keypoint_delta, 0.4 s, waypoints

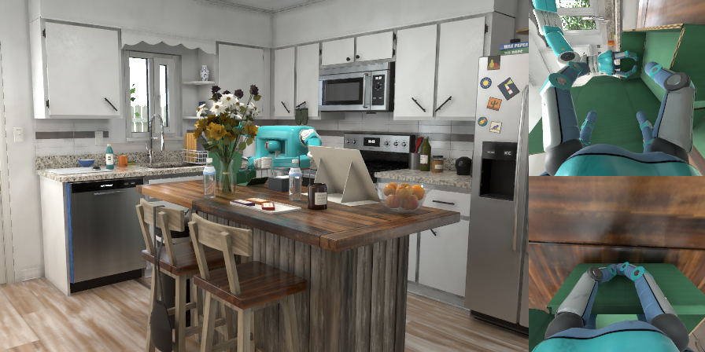R -279 378 3115, -1 100 1, 100 1 -7, 11, tips 0 -4 123, 5 0 123, 0 20 119, -20 0 119. L -126 289 2963, -66 12 74, 57 72 39, 98, tips 0 56 123, 56 0 123, 0 -55 123, -55 0 123. Base. Camera 1340, 0 12 99, 100 0 0

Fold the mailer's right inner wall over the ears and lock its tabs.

R500501499511500500489499502t500534468i459500451m500473482r525500484 L499457506468464471562579547t500477495i470500491m500529491r530500491
